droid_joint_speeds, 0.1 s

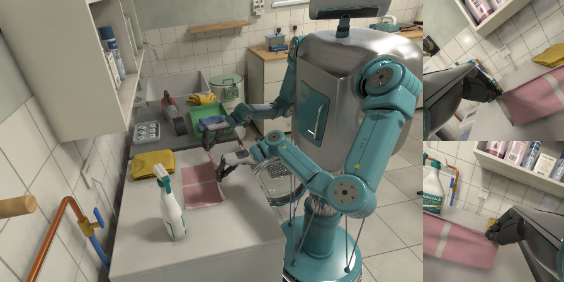R joints 6 16 -22 115 -3 -43 46, 506 -119 949, 47 39 -79, 88 -14 45, 0, tips 13 46 123, 22 47 125, 3 50 127. L joints 43 34 -75 120 -20 -80 91, 491 98 969, 51 -11 -85, -86 -14 -50, 0, tips 11 -52 121, 21 -45 124, 2 -53 128. Torso joints 377. Base. Camera 584 782 1555, -9 -84 -53, -98 17 -10

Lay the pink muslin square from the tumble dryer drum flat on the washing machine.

[-0.21, -0.02, 0.02, 0.01, -0.13, 0.22, 0.03, 1.00, 0.000, 0.000, 0.000, 0.000, 0.000, 0.000, 0.000, 0.000, 0.000, -0.16, -0.02, -0.12, -0.01, -0.30, -0.06, 0.12, 1.00, 0.000, 0.000, 0.000, 0.000, 0.000, 0.000, 0.000, 0.000, 0.000, 0.000, 0.000, 0.000, 0.00]
